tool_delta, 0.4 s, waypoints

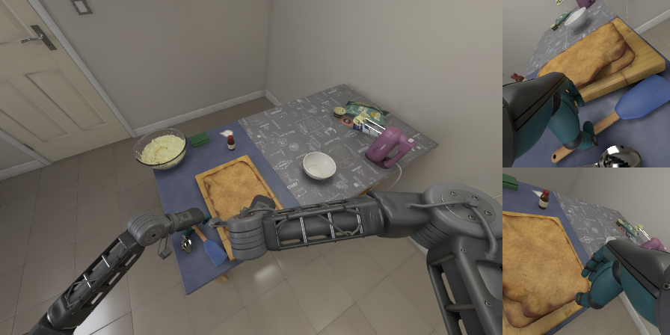R 20 546 196, 0 100 0, 39 0 92, 30, tips 15 24 124, 21 69 125, 4 70 125, -13 69 122. L -200 688 204, 0 100 0, -75 0 -66, 18, tips 17 -24 106, 17 -70 107, 6 -44 75, -10 -40 66. Base. Camera 1491, 0 82 58, 100 0 0

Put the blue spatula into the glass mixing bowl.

R500500500500500500499t500500500i500500500m500500500r500500500 L493508545500500492501t500500500i500500500m500500500r500500500
